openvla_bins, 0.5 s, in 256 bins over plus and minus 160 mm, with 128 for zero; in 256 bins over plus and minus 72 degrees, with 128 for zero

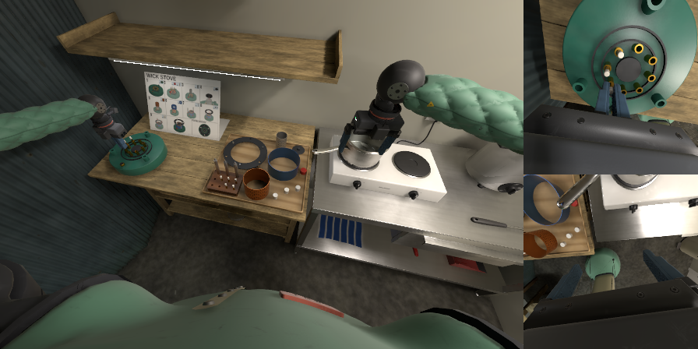R 306 -78 600, 0 60 80, 100 7 -5, 110. L -653 -136 920, 0 60 80, 97 18 -14, 7. Base. Camera 1557, 0 -60 -80

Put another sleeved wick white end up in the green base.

128 128 128 128 128 128 255 128 128 128 128 128 128 41 128 128 128
